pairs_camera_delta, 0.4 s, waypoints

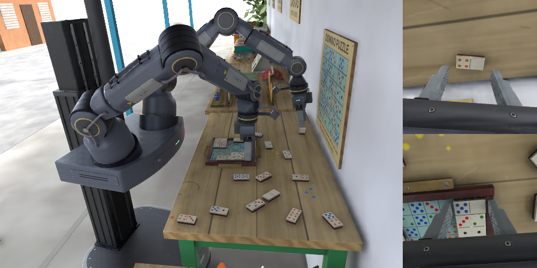R 162 64 1014, 7 91 41, -17 42 -89, 53. L 408 -53 1183, 22 91 35, 37 -41 83, 61. Base. Camera 518, -8 -91 -41

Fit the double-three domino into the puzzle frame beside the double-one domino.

R: position x=+5 y=-10 z=-35 rotation rx=+0.8 ry=+9.6 rz=+4.4 grip=+8 | L: position x=+0 y=+0 z=+0 | base forward=+0 left=+0 turn_left=+0.0
